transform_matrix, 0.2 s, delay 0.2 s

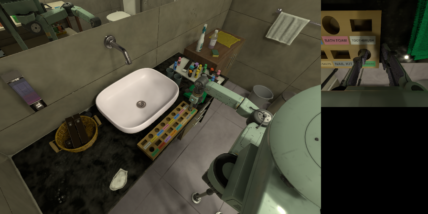R 534 -424 32, 0 0 -100, -9 -100 0, 36. Base. Camera 376 284 864, 32 -53 -78, -80 -59 7
matrix: 0.996 -0.093 0.001 0.534 -0.093 -0.996 0.003 -0.424 0.001 -0.003 -1.000 0.032; gripper: 0.036
base: 0.000 0.000 0.000

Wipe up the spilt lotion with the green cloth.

matrix: 0.996 -0.084 0.002 0.538 -0.084 -0.996 0.002 -0.437 0.002 -0.002 -1.000 0.083
